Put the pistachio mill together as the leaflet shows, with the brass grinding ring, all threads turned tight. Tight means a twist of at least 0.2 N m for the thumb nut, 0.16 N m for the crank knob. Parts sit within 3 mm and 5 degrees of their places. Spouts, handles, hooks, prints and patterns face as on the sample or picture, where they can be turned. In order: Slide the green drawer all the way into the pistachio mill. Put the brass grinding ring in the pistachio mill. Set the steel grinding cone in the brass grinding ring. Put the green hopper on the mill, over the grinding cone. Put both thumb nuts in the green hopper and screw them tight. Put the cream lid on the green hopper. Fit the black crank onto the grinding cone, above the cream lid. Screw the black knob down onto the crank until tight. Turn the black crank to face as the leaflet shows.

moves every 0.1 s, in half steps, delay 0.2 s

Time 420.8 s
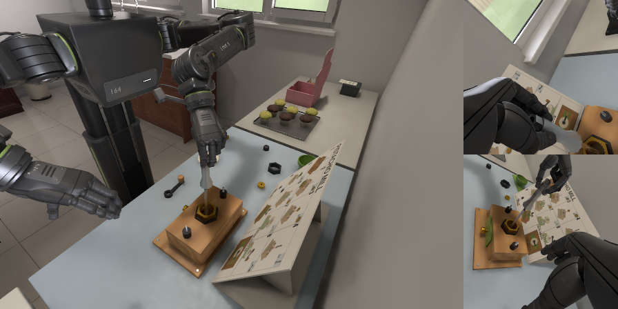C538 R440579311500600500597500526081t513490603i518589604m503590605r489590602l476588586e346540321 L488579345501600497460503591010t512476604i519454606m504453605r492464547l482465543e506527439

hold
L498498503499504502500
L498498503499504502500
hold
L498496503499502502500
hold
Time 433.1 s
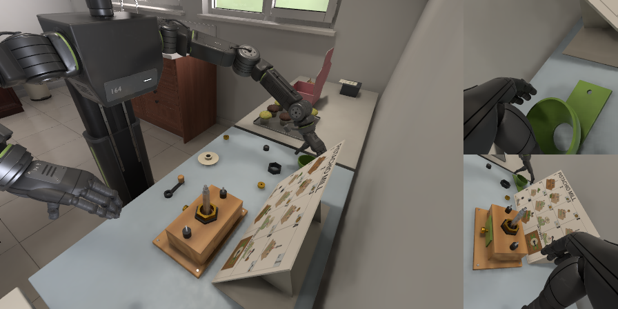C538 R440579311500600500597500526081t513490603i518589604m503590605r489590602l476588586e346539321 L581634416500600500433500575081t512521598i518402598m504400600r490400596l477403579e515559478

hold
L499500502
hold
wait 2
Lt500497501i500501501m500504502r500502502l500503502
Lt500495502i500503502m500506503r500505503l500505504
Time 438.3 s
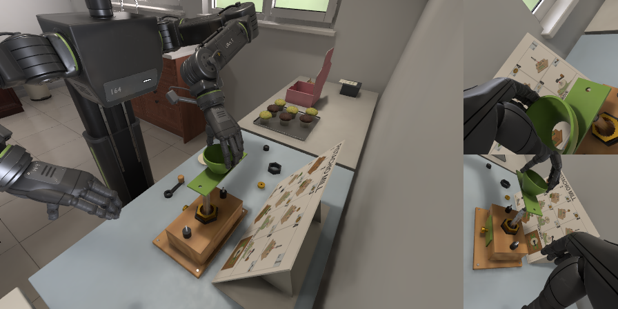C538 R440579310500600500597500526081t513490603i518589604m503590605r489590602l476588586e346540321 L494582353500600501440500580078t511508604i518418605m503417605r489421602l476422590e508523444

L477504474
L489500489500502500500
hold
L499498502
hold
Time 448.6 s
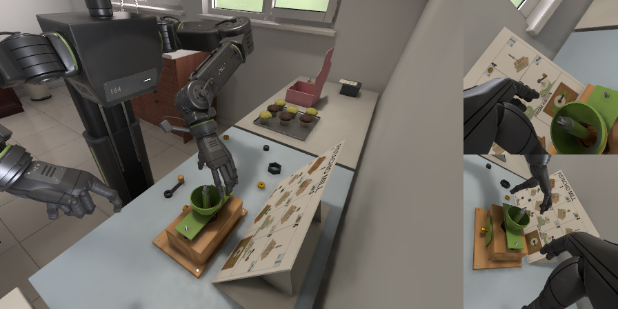C538 R440579311500600500597500526081t513489603i520589604m505590605r491534556l482533550e346539321 L491597348500600501442499581081t513517601i518408603m504404602r489424600l477416587e505531435

Lm500502501l502514468
Ll500501487
Lr500500495l501500496
R499502507t500505501i500492501m500494500 L500500510t500489501i500505501m500506500l501500498
R501508516t500511501i500486501m500489500 L501502521500504500500t500484501i500511501m500511500
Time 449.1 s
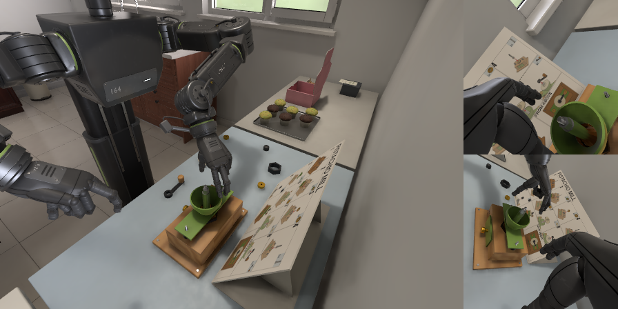C538 R440579311500600500597500526081t513489603i520589604m505590605r492534556l482533550e346539321 L491597348500600501442499581081t513511603i520411604m505410605r492466559l482468552e505531435

R503524532t500511501i500487500m500488500 L505508542500508500500t500485501i500513500m500512500
R508540552500502500500t500512500i500489500m500488500 L510516569500514500500t500487500i500511500m500512500
R514556574t500512500i500495500m500488500 L512522595500520500500t500494500i500511500m500512500e540500582
R520568592t500506500i500495500m500495500 L513528617500526500500t500495500i500505500m500505500e544500603
R525574605t500505500i500496500m500495500 L515532631500528500500i500505500m500505500e544502620
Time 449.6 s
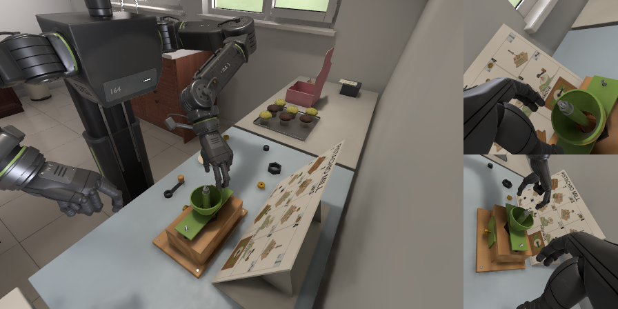C538 R441584315500600500597500525056t513504605i520572605m505574605r492534556l482533550e346540321 L492599355500600501446500584053t513492604i520427605m505426605r492466556l483468550e508531440

R530578612i500499500m500498500 L513534637502530501500t500496500i500501500m500501500e537506625
R533576614t500511499i500495500m500494499r500500499l501500499 L513536639502530501500t500487498i500506499m500506499r500500498l500500498e529510632
R539574616501502498500t499500500i500499500m500499500r500499500l501500500 L510536640502532501500t500499500i500501500m500501500r500500499l500499500e520508634
R543572617t500509499i500494499m500494499r500500499l500500499 L510538640502532501500t500503500m500501500
R548570618t500497500i500501500m500501500r500500501l500500501e615498466 L510538640502532501500r500500501l500500501
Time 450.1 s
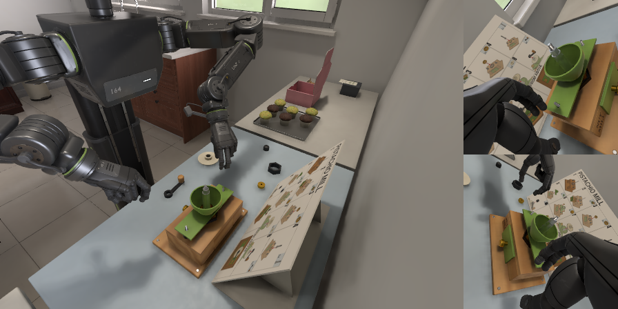C538 R447599335500600500597500525039t513515604i520566605m505566605r492534555l482533550e351540319 L496605380501600500463500593035t513482604i520435605m505433605r492466555l482468549e516532463

R550566618e633508469 L509538641502530501500
R553564617e643526479 L509538641500530503500e478524652
R557562615 L508536640499532502500e463534661
R562560616 L508538640500532500500e450542659
R566560614501502498500 L508538640500532500500e433538651
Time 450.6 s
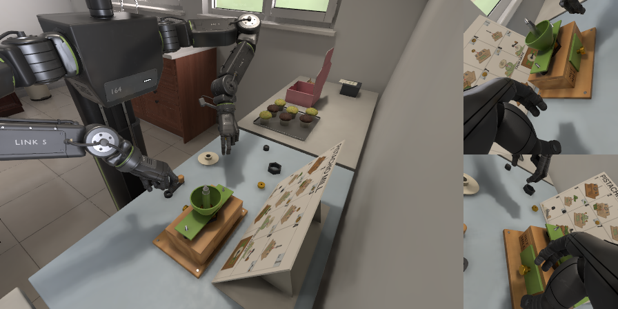C538 R456613358499600500597501524041t513512604i520567605m505566605r492534556l482533551e373541313 L498613407500600501483499599042t513488604i520433605m505433605r492466556l482467550e516535491

R569558610 L508538640500532500500e421538641
R575556606 L509538639500532500500e413530632
R580554603 L509538639500530500500e406526617
R586552597500502497500 L509536639500530500500
R591548591498504499500 L510536640502530501500
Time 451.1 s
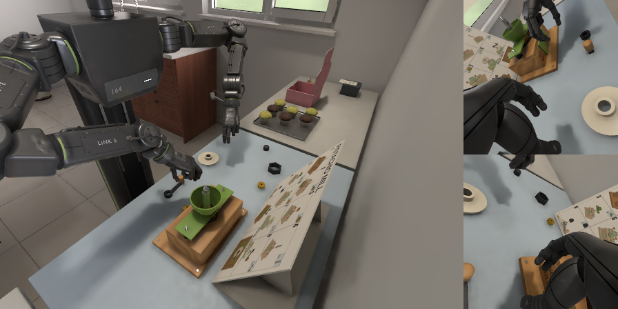C538 R470625380499600501597501524042t513512604i520567605m505567605r492534556l482533551e402553316 L500620435500600500505500600042t513488604i520433605m505433605r492466556l482467550e503543522

R599544584 L509534631502530501500
R608538576e603538585 L510532621500528500500
R616530562e595526586 L507526599500524500500
R625522544e587508583 L505520575500518500500
R631510523500504497500e577496577 L502512547500512500500
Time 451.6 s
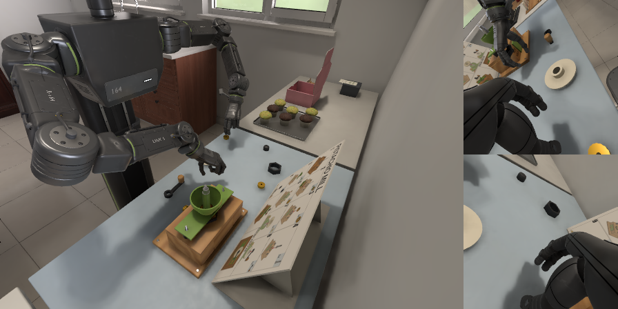C538 R489634398499600500597501523042t513512604i520567605m505567605r492534556l482533551e426564330 L502627461500600500525500597042t513488604i520433605m505433605r492466556l482467550e485545539

R634498500 L500506526
R632486476
R628474453
R617466437l500500499
R602462430
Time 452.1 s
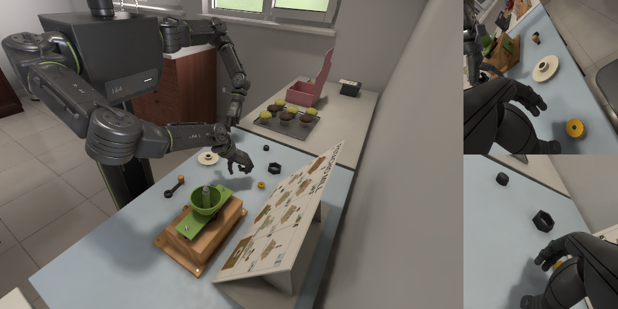C538 R515636401499600500598501522042t513512604i520567605m505567605r492534556l482533551e441564345 L503630469500600500531500595042t513488604i520433605m505433605r492466556l482467550e480545542

R583462435
R560470448501502498500e519482525
R538478464
hold
hold
